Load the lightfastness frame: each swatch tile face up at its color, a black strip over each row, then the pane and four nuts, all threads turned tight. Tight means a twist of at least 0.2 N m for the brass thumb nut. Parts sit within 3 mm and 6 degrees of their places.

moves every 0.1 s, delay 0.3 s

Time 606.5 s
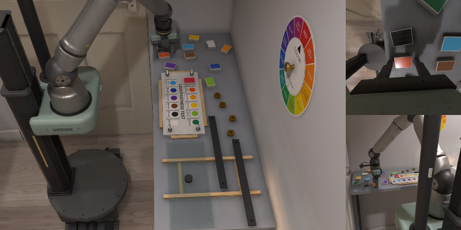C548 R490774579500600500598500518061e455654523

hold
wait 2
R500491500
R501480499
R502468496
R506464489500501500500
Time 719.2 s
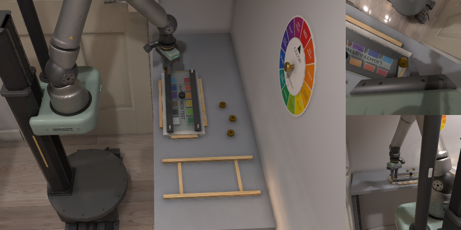C548 R495766544499600500443499582026e434643526

hold
R500501500500501500500
hold
R500501500500500500510
R500501500500500500508
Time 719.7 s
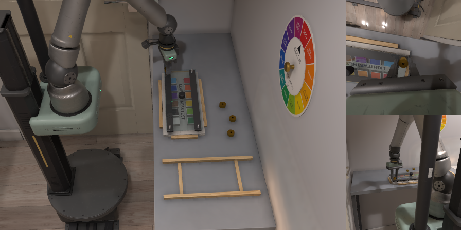C548 R495766544500600501469499595026e433643529

R500500500500498500500e499501504
R500500500500481500500e498501505
R500500500500459500500
R501500499500448500500
R501500500500446499500
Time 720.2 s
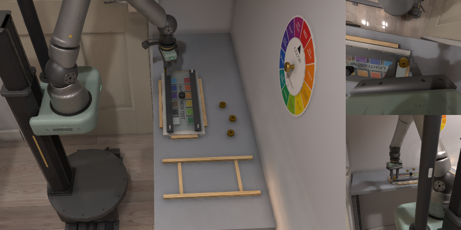C548 R495766544500600500465499594034e432643530

R500500501500446499500
R499500500500446500500
R500500500500446500500
R500500500500445500500
R500500500500445500500
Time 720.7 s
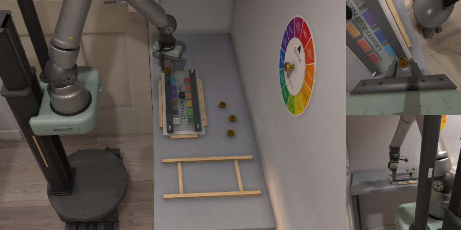C548 R495766544500600500402500522034e434643526

R500500500500446500500
R500500500500446500500
R500500500500446500500
R500500500500446500500
R500500500500446500500
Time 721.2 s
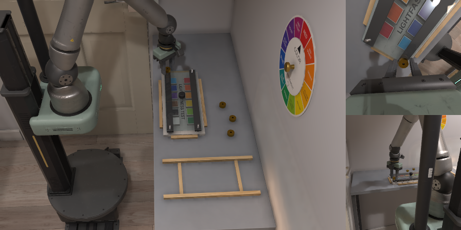C548 R495766544500600500433500426034e436642520

R500500500500446500500
R500500500500446500500
R500500500500446500500
R500500500500446500500
R500500500500445500500
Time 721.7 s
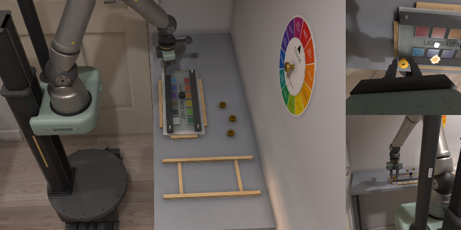C548 R495766544500600500530500405034e438643515

R500500500500446500500
R500500500500446500500
R500500500500446500500
R500500500500446500500
R500500500500446499500
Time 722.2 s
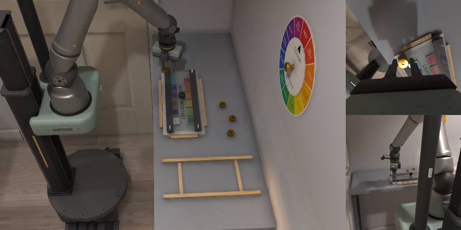C548 R495766544500600501598500478034e441643509

R500500500500446499500
R500501500500445500500
R500501500500445500500
R500500500500446500500
R500500500500446500500e511507480
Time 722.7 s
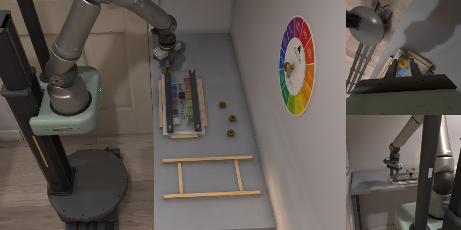C548 R495766544500600500568500574034e444644503

R500500500500448500481
R500500499500465500500
R500500500500486500500
hold
R500500500500502500500
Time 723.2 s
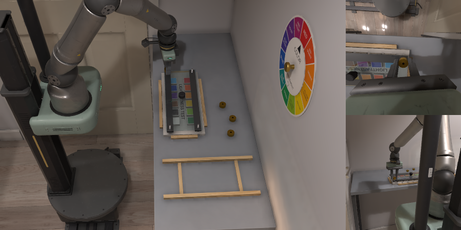C548 R495766544500600500475500597026e449648493

R500500500500520500500
R500500500500542500500
R500500500500553500500
R500500500500555500500
R500500500500555500500
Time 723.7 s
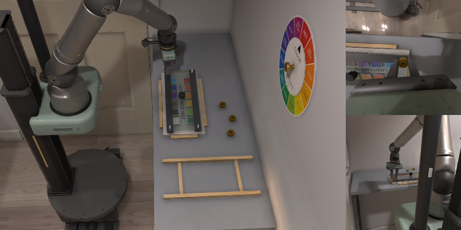C548 R495766544500600500490500600026e449648493

R500500500500556500500
R500500500500556500500
R500500501500555500500
R500500501500555500500
R501500501500556500500
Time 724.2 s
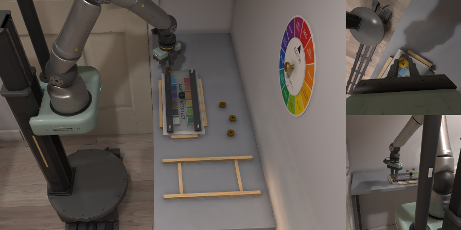C548 R495766544500600500583500556026e445645502

R501500501500556500500
R501500501500555500500
R501500500500555500500
R501500500500556500500
R501500500500556500500
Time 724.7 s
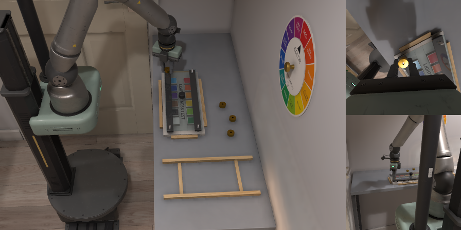C548 R495766544500600500589500455026e441643510

R501500500500556500500
R501500500500555500500
R501500500500555500500
R501500500500556500500
R501500499500556500500
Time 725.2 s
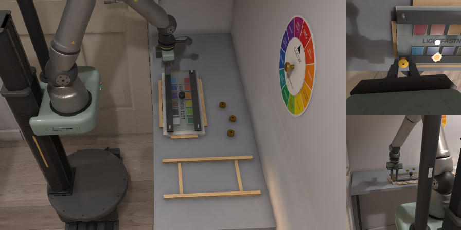C548 R495766544500600500514500401026e439642516

R501500499499556500500
R501500499499556500500
R501500499499555500500
R501500499500555500500
R500500499500556500500
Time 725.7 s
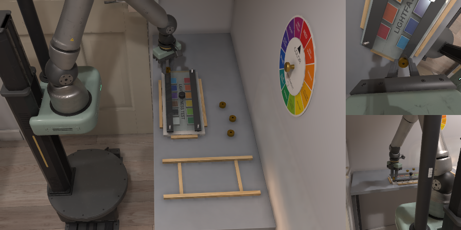C548 R495766544500600500414500450026e436642521

R500500499499556500500
R500501499499555500500
R500501499500554500500
R500500499500537500500
hold
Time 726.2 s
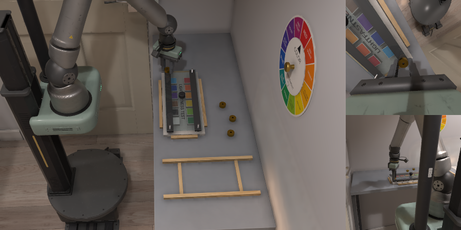C548 R495766544500600500414500551026e434643527

hold
R500500499499500500500
hold
hold
R500500499500500500510
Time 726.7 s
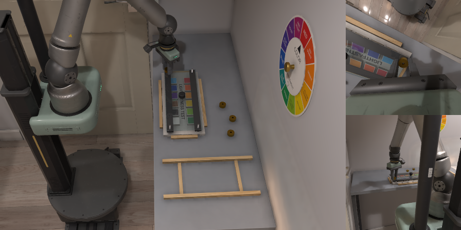C548 R495766544500600500444500583026e432643530

R500500499500500500508
R500500500500498500500
R499500501500481500500
R500500500500459500500
R500500500500448500500
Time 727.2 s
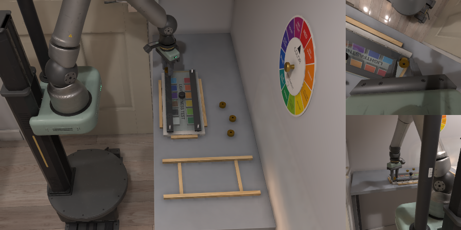C548 R495766544500600500444500583034e433643530

R500500500500446500500
R500500500500446500500
R500501500500445500500
R500500500500445500500
R500500500500446500500
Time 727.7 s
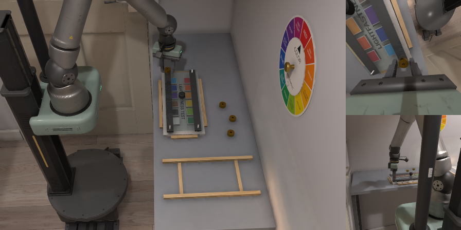C548 R495766544500600500401500515034e434643526

R500500500500446500500
R500500500500446500500
R500500500500446500500
R500500500500446500500
R500500500500446500500
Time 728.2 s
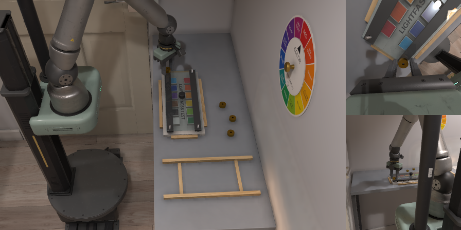C548 R495766544500600500438500421034e437643521

R500500500500446500500
R500500500500446500500
R500500500500445500500
R500500500500445500500e507502486
R500500500500446500500
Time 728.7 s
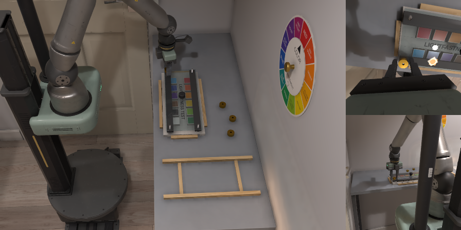C548 R495766544501600500537500407034e439643515

R500500500500446500500
R500500500500446500500
R500500500500446500500
R500500500500446500500
R500500500500446500500
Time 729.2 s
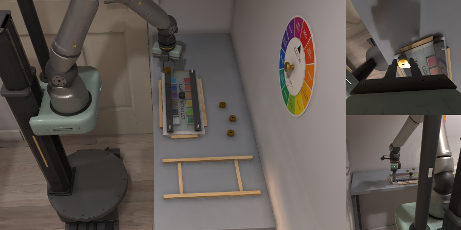C548 R495766544500600501599500486034e442643508

R500500500500446500500
R500500500500446500500
R500501500500446500500
R500500500500446500500
R500500500500446500500
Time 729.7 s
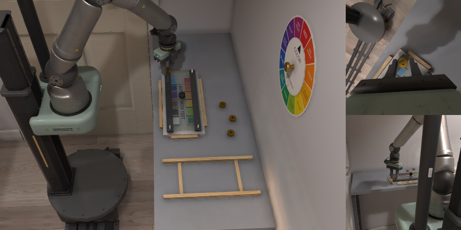C548 R495766544500600500562500579034e445645501

R500500500500446500500
R500500500501447500481
R500500500501464500500
R500500500500487500500
R500500500500498500500
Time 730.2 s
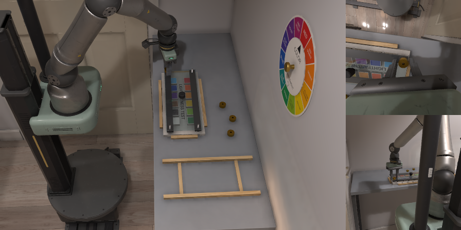C548 R495766544500600500463500593029e450649492

R500500500500502500500
R500501500500519500500
R500501500500542500500
R500501500500553500500
R500501500500555500500
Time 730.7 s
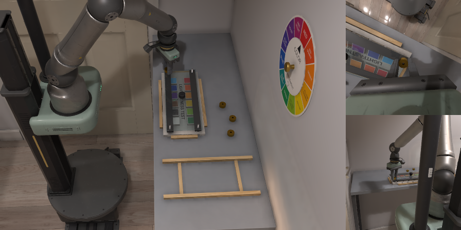C548 R495766544500600500448500585024e452650489

R500501500500555500500
R500501500500555500500
R500501500500555500500
R500501500500555500500
R500501500500555500500
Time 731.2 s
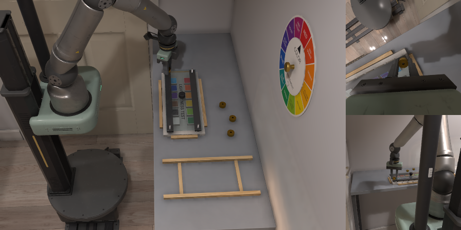C548 R495766544500600501544500590024e447646498

R500501500500555500500
R500501500500555500500
R500501500500555501500
R500501500500555501500
R500501500500555500500
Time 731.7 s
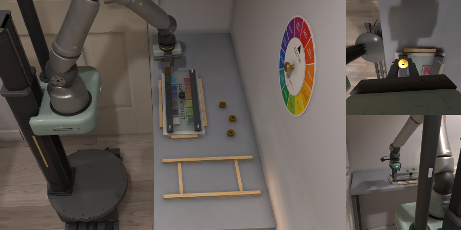C548 R495766544500600501600500505024e443644506

R500501500500555500500
R500501500500555500500
R500501500500555500500
R500501500500555500500
R500501500500555500500
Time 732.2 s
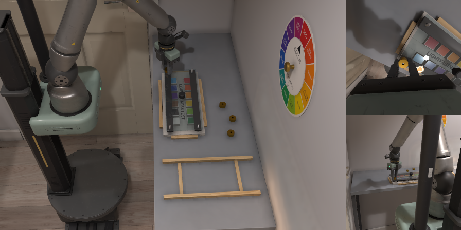C548 R495766544501600500553500415024e440643513

R500501500500555500500
R500501500500555500500
R500501500500555500500
R500501500500555500500
R500501499500556500500
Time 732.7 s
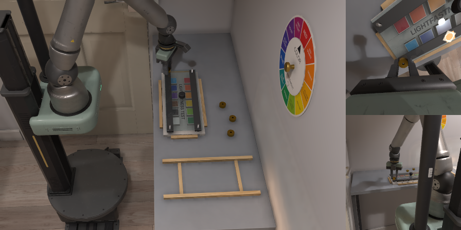C548 R495766544500600500452500412024e437642519

R500501499500555500500
R500501500500555500500
R500501500500555500500
R500501500500555500500
R500501499500555500500
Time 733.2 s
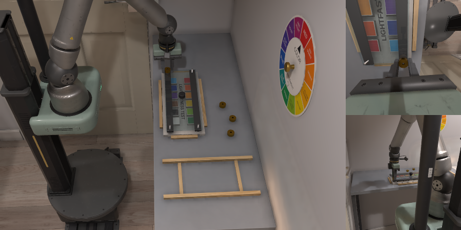C548 R495766544500600499401500489024e435643525

R500501499500554500500
R500501500500536500500
R500501500500513500500
hold
R500501499500500500500
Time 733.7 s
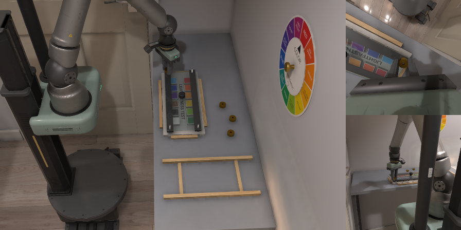C548 R495766544500600500447500585024e433644531

R500501499500500500510
hold
R500500500500498500500
R500500501500481500500
R500500500500459500500
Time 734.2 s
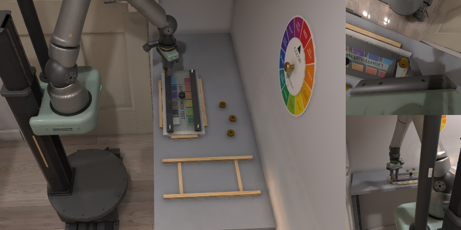C548 R495767544500600500452500588034e432644532

R500500500500448500500
R500500500500446500500
R500500500500446500500
R500500500500445500500
R500500500500445500500
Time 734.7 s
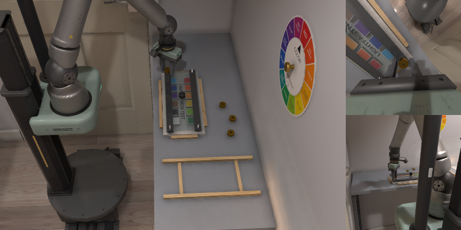C548 R495767544500600499410500543034e434643529

R500500500501446500500
R500500500500446500500
R500500500500446500500
R500500500500446501500
R500500500500446500500
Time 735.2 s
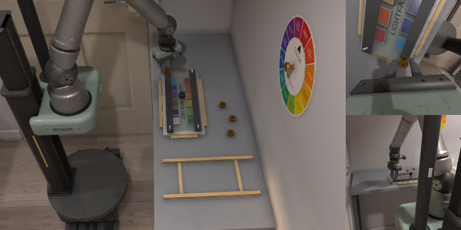C548 R495767544500600500418500443034e436643522

R500500500500446500500
R500500500500446500500
R500500500500445500500
R500500500500445500500
R500500500500446500500e507502486
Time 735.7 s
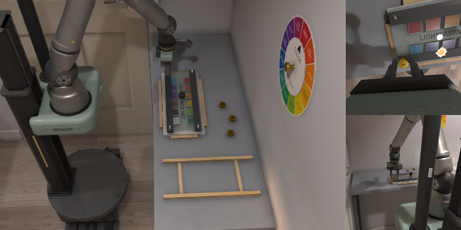C548 R495767544500600500508500400034e438643517

R500500500500446500500
R500500500500446500500
R500501500500446500500
R500500500500446500500
R500500500500446500500
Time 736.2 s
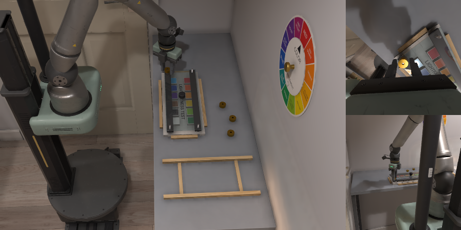C548 R495767544500600500591500458034e441643510

R500500500500446500500
R500500500500446500500
R500500500500446500500
R500500500500446500500
R500500500500446500500
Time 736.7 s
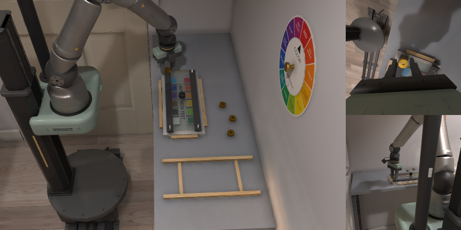C548 R495767544500600500582500557034e445645503

R500500500500446500500
R500501500500446500500
R500500500500447500480
R500500500501464500500
hold
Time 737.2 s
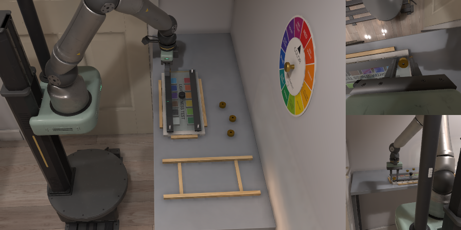C548 R495767544500600500492500600034e449647495

R500500500500498500500
R500500500500502500500
R500500500500520500500
R500500500500543500500
R500500500500555500500
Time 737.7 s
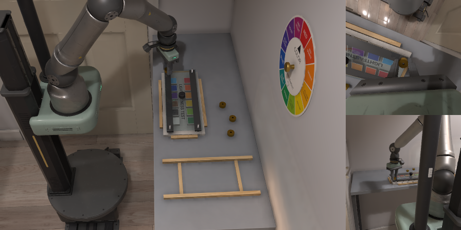C548 R495767544500600500451500587024e452650490

R500500500500557500500
R500500500500557500500
R500500500500558500500
R500500500500558500500
R500500500500557500500
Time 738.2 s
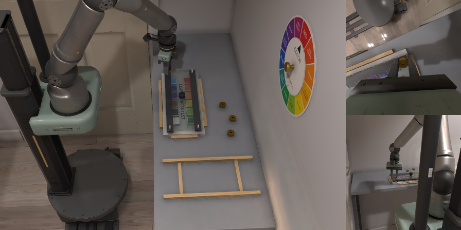C548 R495767544500600500536500593024e448647497

R500500500500557500500
R500500500500557500500
R500500500500557500500
R500500500500558500500
R500500500500558500500
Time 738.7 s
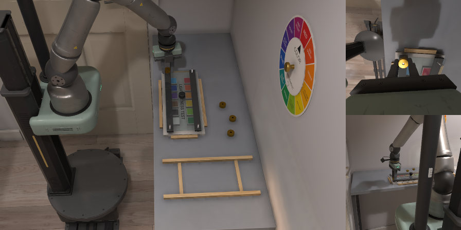C548 R495767544500600500600500510024e443644506

R501500500500557500500
R501500500500557500500
R501500500500558500500
R501500500500558500500
R501500500500557500500
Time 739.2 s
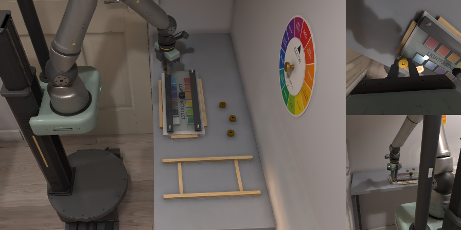C548 R495767544500600500553500415024e440643513

R501500500500557500500
R501500500500557500500
R501500499500557500500
R501501499500558500500
R501501499500558500500
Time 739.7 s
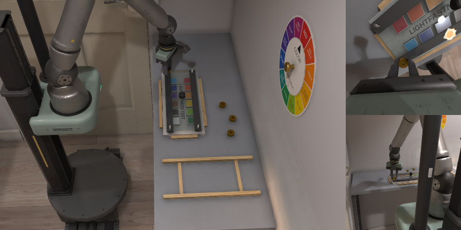C548 R495767544500600500458500409024e438643519

R500501499500557500500
R500501499500557500500
R500501499500558500500
R500501499500554500500
R500501499499549500500
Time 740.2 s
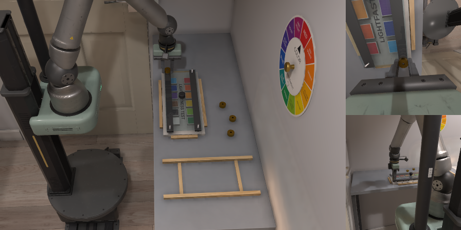C548 R495767544500600500400500508024e435643525

R500501499499543500500
R500501499500535500500
R500500499500521500500
R500500499500508500500
hold
